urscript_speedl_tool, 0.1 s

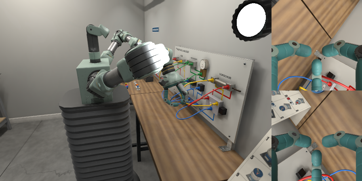R 190 310 621, 31 85 -43, -31 51 80, 21, tips 0 -18 133, 16 9 132, -16 9 133. L 36 277 1311, 16 80 58, -4 -58 81, 20, tips 0 18 133, 16 -9 133, -15 -9 133. Base. Camera 610, -1 35 93, 100 4 0

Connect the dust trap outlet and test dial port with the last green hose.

speedl(in_tool([0.021, -0.040, 0.075, -0.10, 0.46, 0.45]), a=5) # right
rq_move(218) # right
set_thumb([0.000, 0.000, 0.000]) # right
set_index([0.000, 0.000, 0.000]) # right
set_middle([0.000, 0.000, 0.000]) # right
speedl(in_tool([0.076, 0.074, 0.128, 0.23, 0.41, -0.18]), a=5) # left
rq_move(218) # left
set_thumb([0.000, 0.000, 0.000]) # left
set_index([0.000, 0.000, 0.000]) # left
set_middle([0.000, 0.000, 0.000]) # left
set_base([0.000, 0.000, 0.00])
